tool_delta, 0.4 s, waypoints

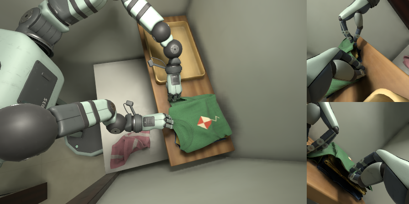R 120 549 110, 76 64 3, 64 -77 3, 0, tips 13 28 104, 19 40 104, 3 38 105, -11 38 102. L 130 588 217, 5 96 -27, -16 28 95, 0, tips 11 -32 105, 16 -43 105, 3 -41 107, -10 -38 102. Base. Camera 965, 9 94 32, 99 -10 0

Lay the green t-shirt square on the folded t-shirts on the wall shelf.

R498516491501500500500t500506499i499496498m500497498r500500500 L500500500500500500501t503481492i500511495m501508496r500500500 B500500500
